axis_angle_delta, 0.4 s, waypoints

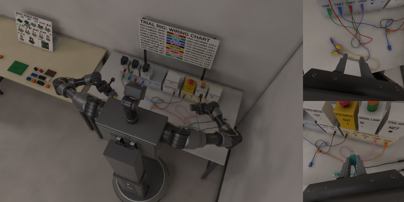R 505 -285 224, 48 25 -84, 46 -89 0, 17. L 391 341 209, 34 -16 -93, -42 -91 0, 36. Base. Camera -403 -300 1874, 44 18 -88, 36 -93 -1

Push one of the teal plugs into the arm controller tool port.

right position: 5.3 -0.7 -10.8; rotation: -0.03 0.09 -1.00 20.8; gripper: 0.0
left position: 0.0 0.0 0.0
base: 0.0 0.0 0.0
